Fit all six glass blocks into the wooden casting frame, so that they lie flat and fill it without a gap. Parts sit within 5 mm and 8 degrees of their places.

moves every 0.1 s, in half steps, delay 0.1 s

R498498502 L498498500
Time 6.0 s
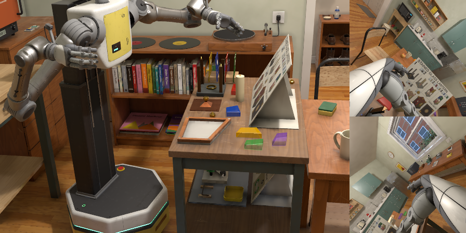C525 R426618650598510518518503402104t509490633i525612635m507613635r489613631e331685693 L560633772521526406410468471104t509510633i525388635m506387635r489387631e518645890

B500498500
B501493502
B502485503
B503477505
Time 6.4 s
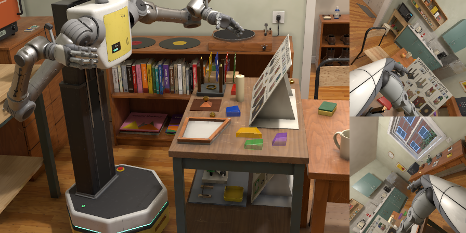C525 R426618649598510518518502402104t509490633i525612635m507613635r489613631e331685692 L560633771521526406410468471104t509510633i525388635m506387635r489387631e518645889

B504469506
B505462508
B505455510
B506449511
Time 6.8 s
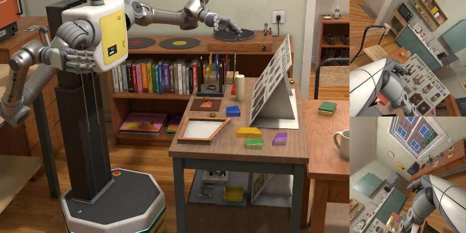C525 R425618636597510520520503402104t509490633i525612635m507613635r489613631e329685679 L557633761523526406411468469104t509510633i525388635m506387635r489387631e513645880

B507444512
B508439513
R497502496 B508434514
B509430515
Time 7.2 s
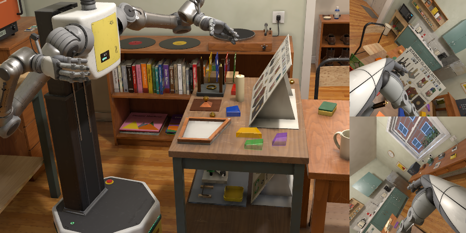C525 R424618614597510523523503403104t509490633i525612635m507613635r489613631e327685655 L551633743526526407412468466104t509510633i525388635m506387635r489387631e503645862

L496498499 B509428516
B510426516
B510425516
B510425516
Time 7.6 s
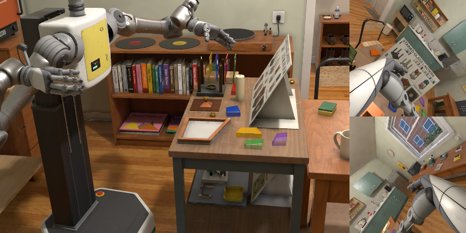C525 R423618586596510528528503404104t509490633i525612635m507613635r489613631e325685623 L544633721531526408413468462104t509510633i525388635m506387635r489387631e492646837

B509425516
B509427516
B509429515
B509433514
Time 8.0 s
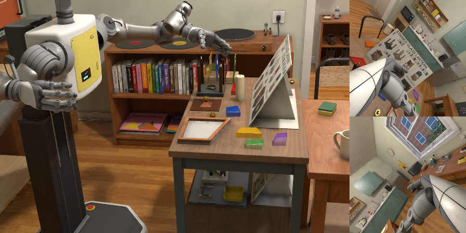C525 R424619560594510532531503405104t509490633i525612635m507613635r489613631e324685589 L540633700534526410415468458104t509510633i525388635m506387635r489387631e481646812

B508436514
B508441513
B507447511
B506453510
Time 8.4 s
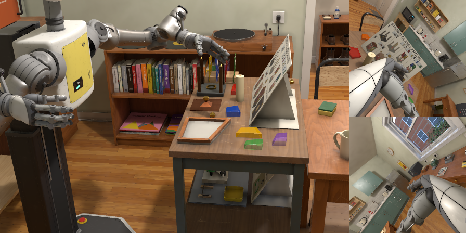C525 R426619532593510536536503407104t509490633i525612635m507613635r489613631e325685561 L535633678538526411417468455104t509510633i525388635m506387635r489387631e473646789

B505459509
B504465508
B503473506
B502481504
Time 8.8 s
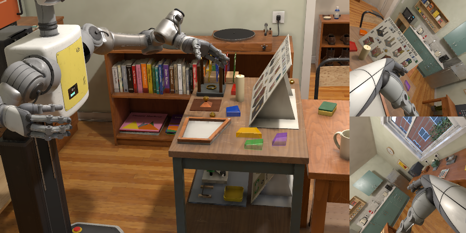C525 R428619517592510538538503408104t509490633i525612635m507613635r489613631e326685542 L533633665540526412418468453104t509510633i525388635m506387635r489387631e468645774

B501489502
hold
hold
hold
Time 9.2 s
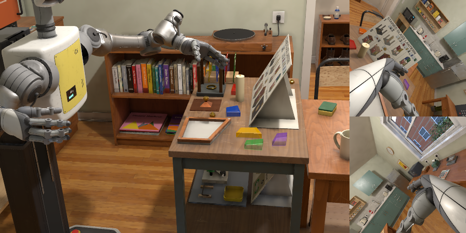C525 R428619514592510539538503408104t509490633i525612635m507613635r489613631e326685536 L533633662541526413418468452104t509510633i525388635m506387635r489387631e466645769

hold
hold
hold
hold
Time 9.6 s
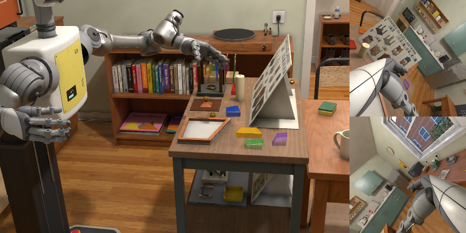C525 R428619514592510538538503408104t509490633i525612635m507613635r489613631e326685536 L533633662541526413418468452104t509510633i525388635m506387635r489387631e466645769

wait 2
Li498500500m499513500r500505501
Li495500500m498542489r499529498
Li493500500m499560463r499563474
Li494500500m501547448r501561447
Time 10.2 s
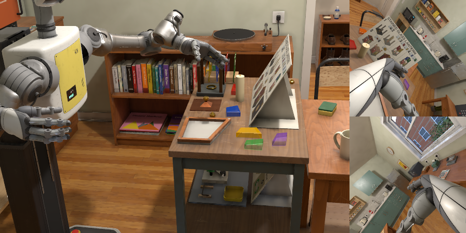C525 R428619514592510538538503408104t509490633i525612635m507613635r489613631e326685536 L533633663541526413418468452097t509510633i523388635m505406634r488397632e466645769

Lm502522459r505533448
Lm501505481r502506470
Lm501501495r500502491
Lr500501495
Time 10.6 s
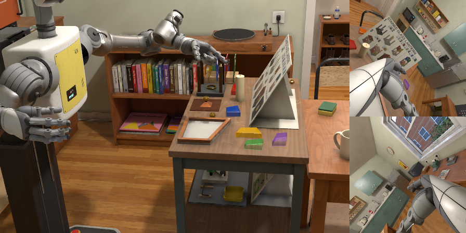C525 R428619514592510538538503408104t509490633i525612635m507613635r489613631e326685536 L533633663541526413418468452074t509510633i517388634m507453582r489456577e466645769

hold
hold
hold
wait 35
L498482500t500496500i499506501
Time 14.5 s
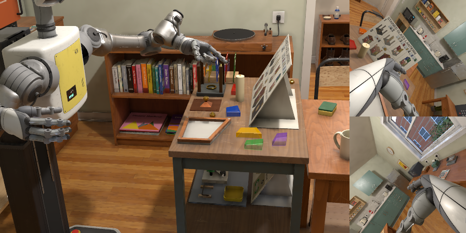C525 R428619514592510538538503408104t509490633i525612635m507613635r489613631e326685536 L533633663541526413418468452074t509510633i517388634m507453581r489457572e466645769

L499468504502500500500t501493501i499509501
L507466523511498504500
L515476546520496508500t500499500i500502500
L523498565529494511500t500493501i500507501m500500498r500500499
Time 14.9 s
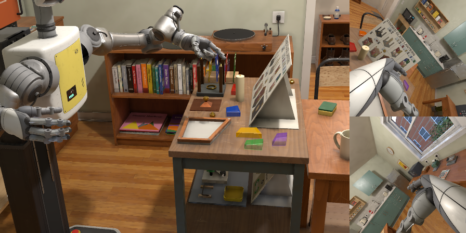C525 R428619514592510538538503408104t509490633i525612635m507613635r489613631e326685536 L534629664541529414419468451063t510504634i516396635m507453581r489457572e468641769

L529522574535492513500t500499500i501500500m499500500
L532538577538492515500t500499500i500501500
L532540577536492517500t500501499i500497499m500500501
L530542578536492517500i500498500r500500501
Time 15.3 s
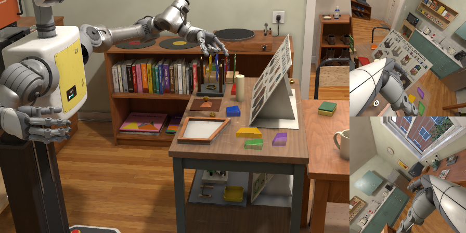C525 R428619514592510538538503408104t509490633i525612635m507613635r489613631e326685536 L539633679541551425424474440060t510502634i516398636m506453580r489457571e464630774

L530542578536492519500
L532542577535490520500
L531542575535490520500
L531542575535492520500
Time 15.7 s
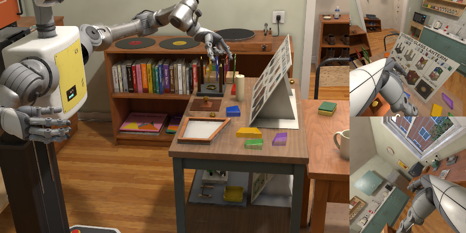C525 R428618514592510538538503408104t509490633i525612635m507613635r489613631e326685536 L545642694537571440430479432061t510502633i516396635m507453580r489457572e463624776

L531542575535492522500
L533544575533492522500
L533544575533492522500
L533544575533490522500
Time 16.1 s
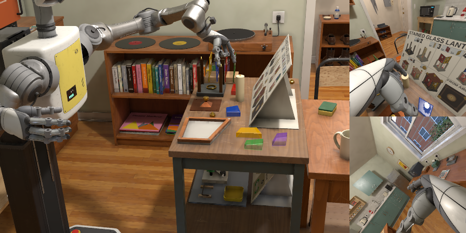C525 R428618514592510538538503408104t509490633i525612635m507613635r489613631e326685536 L551652710527588461437486424061t510502633i516396636m507453580r489457572e466622774

L533546573533490524500
L533546573531492524500e533514471
L535548575532492526500
L535552575530492527500
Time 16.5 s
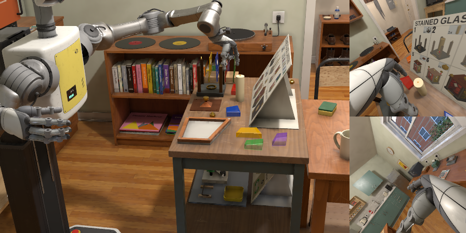C525 R428619514592510538538503408104t509490633i525612635m507613635r489613631e326685536 L559663729510598485444493417061t510502633i516396636m507453580r489457572e471623770

L535558573529492525500
L531566565527492523500
L525574556522494520500
L518572539515496513500
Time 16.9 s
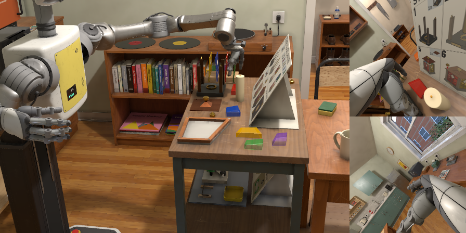C525 R428619514592510538538503408104t509490633i525612635m507613635r489613631e327685537 L565675745491599504450499414061t510502633i516396636m507453580r489457572e479625762

L511566522509498506500
L504550507506500501500
L498534500
L498518498
